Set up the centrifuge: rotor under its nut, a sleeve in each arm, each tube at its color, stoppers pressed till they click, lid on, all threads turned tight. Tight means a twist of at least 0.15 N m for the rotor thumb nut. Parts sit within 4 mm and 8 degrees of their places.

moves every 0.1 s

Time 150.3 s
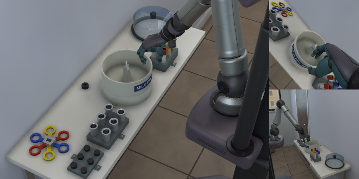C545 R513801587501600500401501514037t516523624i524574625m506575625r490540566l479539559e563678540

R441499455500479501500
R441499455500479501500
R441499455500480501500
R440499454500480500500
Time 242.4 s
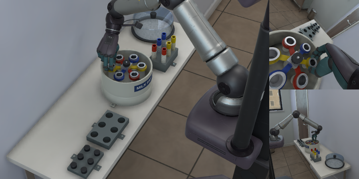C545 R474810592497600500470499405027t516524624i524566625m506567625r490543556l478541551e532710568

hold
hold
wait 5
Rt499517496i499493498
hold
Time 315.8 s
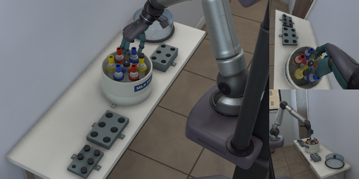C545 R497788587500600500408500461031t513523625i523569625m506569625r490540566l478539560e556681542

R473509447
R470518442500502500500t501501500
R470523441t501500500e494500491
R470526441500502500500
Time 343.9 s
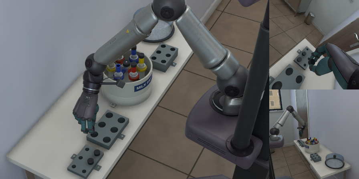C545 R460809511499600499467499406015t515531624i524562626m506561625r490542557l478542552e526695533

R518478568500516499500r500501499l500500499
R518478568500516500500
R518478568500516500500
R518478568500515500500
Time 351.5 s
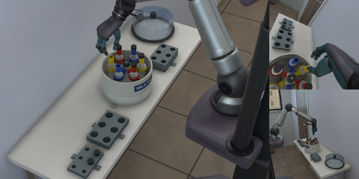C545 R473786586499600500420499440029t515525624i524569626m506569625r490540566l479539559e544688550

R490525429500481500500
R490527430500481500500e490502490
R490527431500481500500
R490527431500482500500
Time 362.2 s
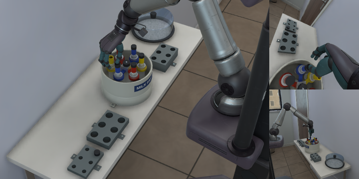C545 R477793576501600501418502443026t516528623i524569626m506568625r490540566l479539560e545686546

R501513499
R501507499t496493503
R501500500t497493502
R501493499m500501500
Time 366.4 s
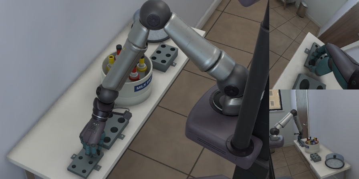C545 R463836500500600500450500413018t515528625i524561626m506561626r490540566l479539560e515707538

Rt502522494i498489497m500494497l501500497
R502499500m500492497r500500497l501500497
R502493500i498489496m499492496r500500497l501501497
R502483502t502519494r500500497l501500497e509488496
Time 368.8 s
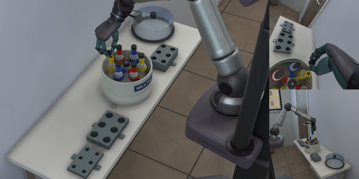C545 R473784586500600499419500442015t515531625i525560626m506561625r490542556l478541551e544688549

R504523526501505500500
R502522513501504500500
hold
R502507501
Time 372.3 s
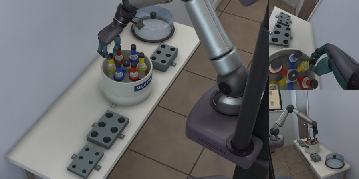C545 R474795592500600501416500446015t515531625i525560626m506561625r490543556l478541551e541692555

R502500502t501505499i499497499m500498499
R502499501t500499500i500501500m500501500
R502497500t500497500i500503500m500503500
R501495500t500495500i500505500m500505500
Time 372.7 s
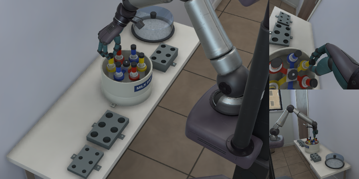C545 R474795592500600501416500446019t515529625i525562626m506563625r490543556l478541551e541692555

R501489500t500494500i500510499m500508500r500499504l500499502
R499483499499500500500t500497500i499507499m500504500l501498505
R494483495i499503499m500501500r500498507l500499504
R488487491t500501500i499499500r500499504
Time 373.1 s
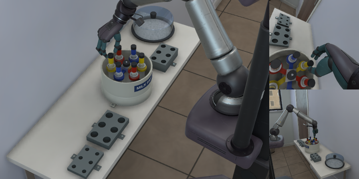C545 R473791592500600500416500446031t515524625i524570625m506569625r490541560l478540555e542691553

R486497490l500500502
R488507491r500500502
R494519495
R498526498r500500502l500500502e493511511
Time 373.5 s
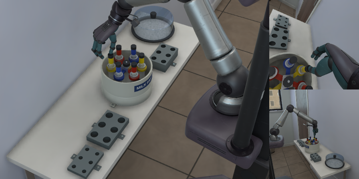C545 R469792589500600500416500446029t515525625i523569625m506569625r490540564l478540557e540692553

R501523499r500500502
hold
Rl501500501
R501521499l501499501
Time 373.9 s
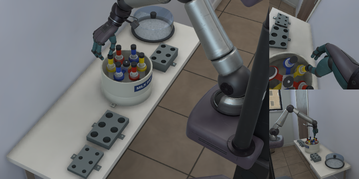C545 R469792589500600501415501447028t515526624i523569625m506569625r490540566l478540559e539692553

hold
Rt499498501
R501520500
R501516500t499498502
R501510500t499498502
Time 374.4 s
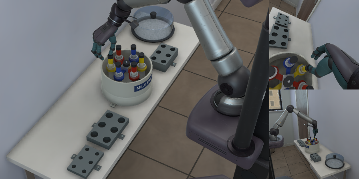C545 R469793589501600502415502447028t515526624i523569625m506569625r490540566l479539560e539693553

R501503500
R501496500t499491502i500505500m500505500
R502489501498501502500t499491501
R504482505499504502500t499491501
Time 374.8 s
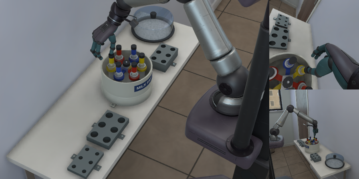C545 R469791589501600500415501447040t514518625i523573625m506573625r490540566l479539560e540692552

R511478519499509502500t500496500
R519479534500515501500t501501499
R526487549500519500500t501503499
R529496558500522500500
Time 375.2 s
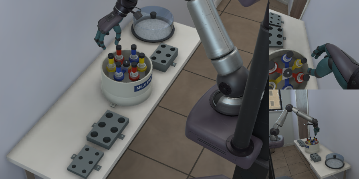C545 R474785600500600500408500460040t515518625i523574625m506574625r490540566l479539560e543690552

R531503563500523500500e507507521
R532509565500523500500t500501500
R533511565500523500500
R533513564500523500500
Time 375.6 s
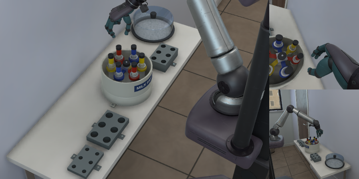C545 R484788620500600499401500484039t515519625i523574625m506574625r490540566l479539560e545693559

R533513564500523500500
R532513564500524500500
R532513564501524500500e503519527
R532514563501524500500e503521528
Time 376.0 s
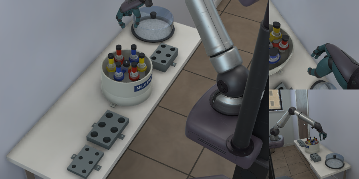C545 R493792640500600499400500510039t515519625i523574625m506574625r490540566l479539560e545698567

R532514563501523500500e504523529
R532513564501523500500
R531513564500523500500
R532513564500524500500
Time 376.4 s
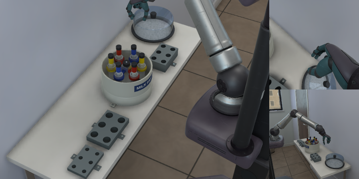C545 R503797660500600499406500534039t515519625i523574625m506574625r490540566l479539560e546705576

R532514563500524500500
R531514563501523500500
R531516562501523500500
R530517560501523500500e508543530
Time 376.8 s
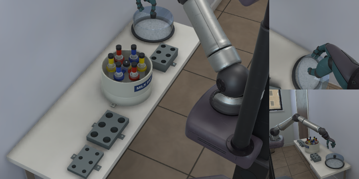C545 R513801680500600499418501557039t515519625i523574625m506574625r490540566l479539560e547717585

R527519553501521500500
R523519545501518500500
R516518531501513500500
R510515519501509500500
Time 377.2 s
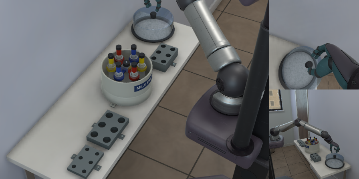C545 R519807694500600499430501571039t515519625i523574625m506574625r490540566l479539560e549730593

hold
R502504503
hold
hold
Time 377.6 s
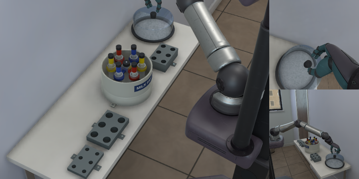C545 R520809696500600499432500573039t515519625i523574625m506574625r490540566l479539560e549733594

hold
hold
hold
R500499498
R500498497
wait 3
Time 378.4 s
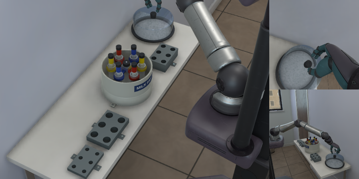C545 R520809696500600500432500573039t515519625i523574625m506574625r490540566l479539560e549732594

hold
R500505499500501500500
R500511499
R500519499
R501522499
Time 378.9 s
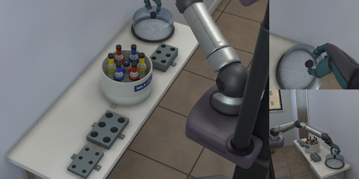C545 R520813696500600499433500574039t515519625i523574625m506574625r490540566l479539560e549734594

R501520499
R501516498t500506500i500495500m500495500
R500510499
R500506499t500506500i500495500m500495500
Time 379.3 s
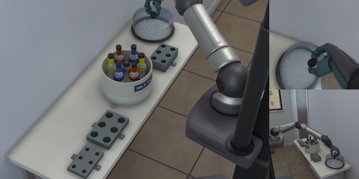C545 R520818696500600499433500574030t515524625i523569625m506569625r490540566l479539560e549736595

R500504499t500505500i500495500m500495500
Rt500505500i500495500m500495500
Rt500500499i500495500m500498500
Rt500505498i500498499m500498499
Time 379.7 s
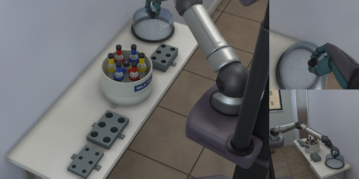C545 R520819696500600500433500574025t515525625i524565626m506566625r490540566l479539560e549737595

R501500498t501514496i499495498m500495498r500500498l500501498
Rt502522494i499492498m500491497r500500497l501500497
Rt501517495i499493498m500493497l501500497
R500498499t501516496r500500497l501500497
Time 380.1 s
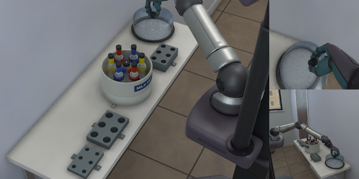C545 R520819696500600500433500574022t515528624i524565625m506566625r490540563l479539557e549737595

R500491499r500500497
R500480498500499500500l500500498
R499461496501498500500r500500497l500500498
R499444493501497500500t501518495i499492498m500491497l500500498
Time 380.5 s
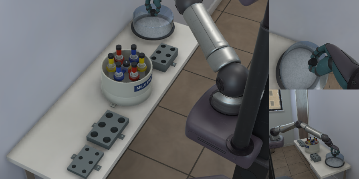C545 R520813696500600500432500573022t515528624i524565625m506566625r491540559l479539554e549735594

R497432486501496500500t502520494i498490497m500490497r499501497l500501498e500459484
R494429479500495500500t502522493i498489497m499489496e499455479
R491432468500495500500l500501499e497448472
R488437460500495500500r500501499l500501499
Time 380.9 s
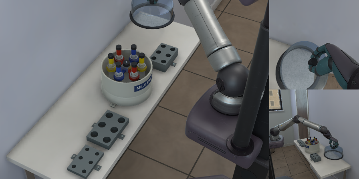C545 R518792689500600500428500570022t515529624i524565625m505566625r490541557l479541552e548721588

R487445450500495500500
R484452443500494500500
R483461437499494500500r500501499l500501499
R481467433499494500500
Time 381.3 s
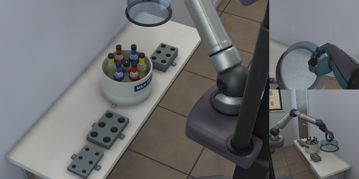C545 R513778672500600500424500565022t515529624i523565625m505566625r490542556l478542551e546704574

R481472431499495500500
R481474431500495500500e504460446
R481476431500495500500e509463447
R480476430500495500500e512467448
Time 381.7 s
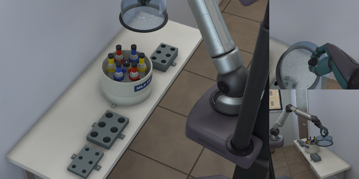C545 R507770651499600500421499561022t515529624i523565625m505566625r490542556l478542551e547691557

R480476430499495500500e514470448
R480476430499495500500e517473449
R481476431499495500500e521476451
R481477431500494500500
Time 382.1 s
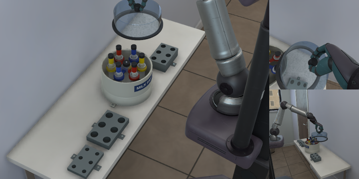C545 R500763629499600500418500557022t515529624i523565625m505566625r490542556l478542551e552681541

R481479431500494500500
R481484430500494500500
R481495431500495500500
R482510433499495500500
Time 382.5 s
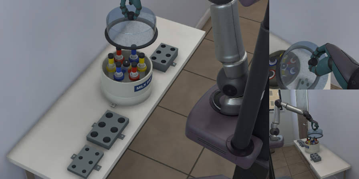C545 R494759608499600500415499552022t515529624i523565625m505566625r490542556l478542551e561676527

R484529443499495500500
R488545455499495500500
R492552470500495500500
R497551482500496500500
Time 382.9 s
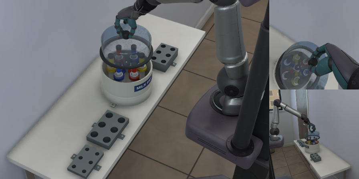C545 R490773594500600500412500547022t515529624i523565625m505566625r490542556l478542551e563675524

R500540491500497500500
R502528497
R502515499500499500500t501521493r500501500
hold
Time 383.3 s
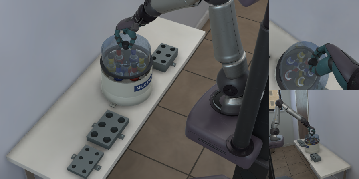C545 R490782592500600500411500545022t515529624i523565625m505566625r490543556l478542551e558676527

hold
hold
hold
hold
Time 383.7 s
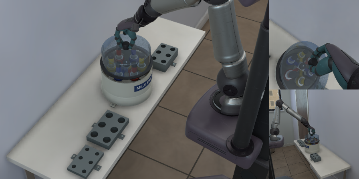C545 R490783592500600500411500545022t515529624i523565625m505566625r490543556l478542551e558677528

hold
R501499501
hold
hold
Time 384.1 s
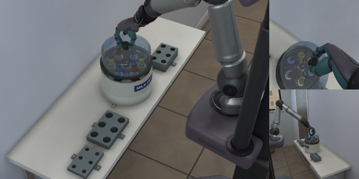C545 R489783593500600500411500545022t515529624i523565625m505566625r490543556l478542551e558677528

hold
hold
R502502499
R502505499501500500500
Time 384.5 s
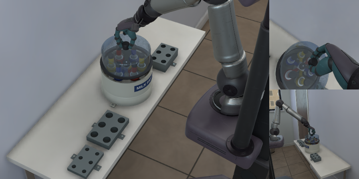C545 R489783592500600500411500545022t515529624i523565625m505566625r490543556l478542551e558677528

R502506499
R501505499
R501504499
R502506499
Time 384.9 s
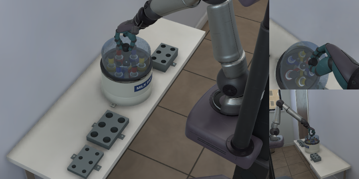C545 R489785592500600500411500545022t515529624i523565625m505566625r490543556l478542551e557677529

R502507500e500501508
R502508500e499501509
R501507500e499501508
R501506500500500501500e498502505
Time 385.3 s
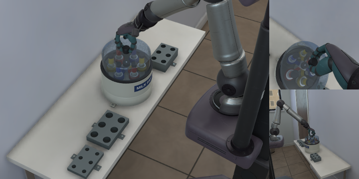C545 R490788592500600500411500545022t515529624i523565625m505566625r490543556l478542551e557677531

Re498502503
hold
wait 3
Rt500511497i499494498m500494498
R501500499t500499500i500499500m500499500
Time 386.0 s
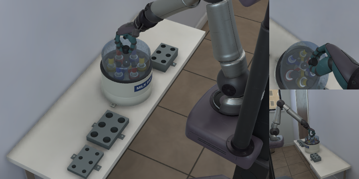C545 R489788592499600501411499545022t515529624i523565625m505566625r490543556l478542551e557678531

R502493499t500498500i500502500m500502500
R503483498t500496500i500504500m500504500
R507468495t500491500i500511500m500511500r500499502l500499501
R514457490t500479500i500521500m500522500r500500504l501497503
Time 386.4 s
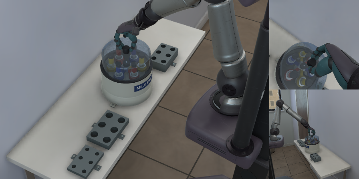C545 R490784592499600500411499545033t515523624i524570625m505571625r490543556l478542551e558677529

R528459479t500483500i500517500m501516500r500499504l500499504
R541468469t500490500r500497504l500499503
R546480465i500502500r500497504l501499505
R544488466r500498504
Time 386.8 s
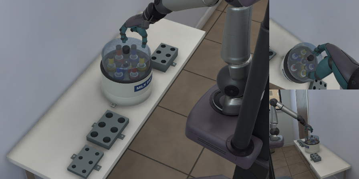C545 R500773584499600501411499545066t515507624i524587626m506587625r490540562l478539556e575673520

R534494474r500500502l501500504
R524497481r500500502
R514498490l500500501
R507499495r500501501
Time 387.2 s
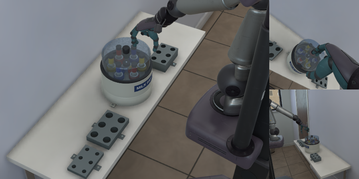C545 R509771577499600501411499545066t515507625i524587626m506587625r490539565l479539560e589673516

hold
hold
hold
hold
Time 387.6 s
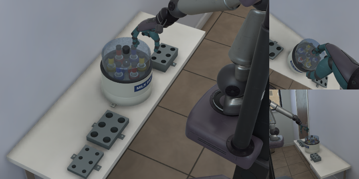C545 R509771577499600500411499545066t515507625i524587626m506587625r490540566l479539560e590673516

hold
hold
hold
hold
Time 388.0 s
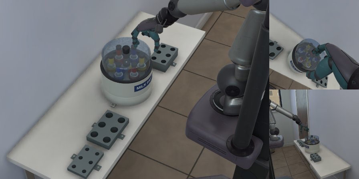C545 R509771577499600500411499545066t515507625i524587626m506587625r490540566l479539560e590673516

hold
hold
hold
hold
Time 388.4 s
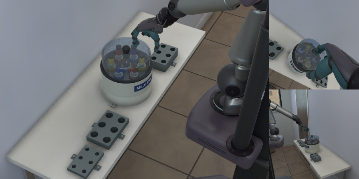C545 R509771577499600500411499545066t515507625i524587626m506587625r490540566l479539560e590673516

done
